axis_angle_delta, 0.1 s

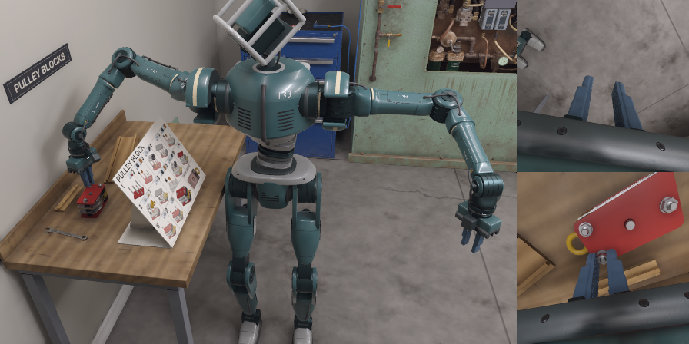R 134 -658 88, 0 0 -100, 98 -19 0, 12. L 309 622 100, 0 0 -100, 80 60 0, 26. Base. Camera 1389 223 1042, -81 -16 -56, -17 98 -4

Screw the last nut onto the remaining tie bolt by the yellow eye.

right position: 0.0 0.1 -0.2; rotation: 0.03 0.02 -1.00 16.5; gripper: 0.9
left position: 0.0 0.0 0.0
base: 0.0 0.0 0.0
